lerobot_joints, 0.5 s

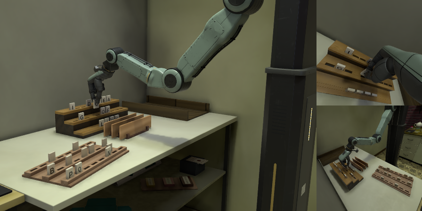R joints -2 35 76 -7 -71 10, 811 24 150, 5 -1 -100, 99 -14 5, 0, tips 19 45 149, 22 67 151, 8 54 78, -13 50 69. Torso joints 647. Base. Camera -456 1198 477, 59 -78 -20, -80 -60 1
{"j1.pos": -2.4, "j2.pos": 34.7, "j3.pos": 75.8, "j4.pos": -7.4, "j5.pos": -71.3, "j6.pos": 10.4, "grip.pos": 0, "thumb_x.pos": 19.0, "thumb_y.pos": 44.8, "thumb_z.pos": 148.8, "index_x.pos": 21.7, "index_y.pos": 67.3, "index_z.pos": 150.7, "middle_x.pos": 7.9, "middle_y.pos": 53.8, "middle_z.pos": 78.0, "ring_x.pos": -13.2, "ring_y.pos": 50.1, "ring_z.pos": 68.9, "t1.pos": 646.9, "forward.pos": 0.0, "left.pos": 0.0, "turn_left.pos": 0.0}

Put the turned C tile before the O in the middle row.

{"j1.pos": 1.5, "j2.pos": 36.0, "j3.pos": 68.8, "j4.pos": 0.5, "j5.pos": -64.8, "j6.pos": -0.5, "grip.pos": 0, "thumb_x.pos": 20.1, "thumb_y.pos": 51.6, "thumb_z.pos": 146.7, "index_x.pos": 22.6, "index_y.pos": 59.1, "index_z.pos": 147.9, "middle_x.pos": 7.8, "middle_y.pos": 53.4, "middle_z.pos": 78.2, "ring_x.pos": -13.1, "ring_y.pos": 49.8, "ring_z.pos": 69.7, "t1.pos": 646.9, "forward.pos": 0.0, "left.pos": 0.0, "turn_left.pos": 0.0}
